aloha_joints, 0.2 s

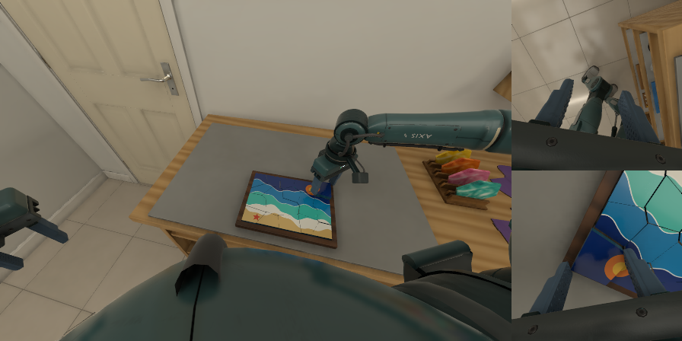R joints 95 68 -110 119 -96 76 36, 380 -294 54, 0 0 -100, -27 96 0, 64. L joints 59 89 -54 133 -87 94 75, 304 347 148, 0 0 -100, 53 -85 0, 56. Torso joints 419. Base. Head -13 48. Camera 106 -18 486, 65 -15 -74, -22 -97 0
[1.035, 1.560, -0.947, 2.318, -1.513, 1.636, 1.313, 0.51, 1.656, 1.181, -1.920, 2.080, -1.679, 1.323, 0.634, 0.58, 0.419, 0.000, 0.000, 0.000, -0.226, 0.836]

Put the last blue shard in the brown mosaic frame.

[1.035, 1.560, -0.947, 2.318, -1.513, 1.636, 1.313, 0.51, 1.651, 1.178, -1.921, 2.087, -1.687, 1.319, 0.646, 0.50, 0.419, 0.000, 0.000, 0.000, -0.226, 0.836]
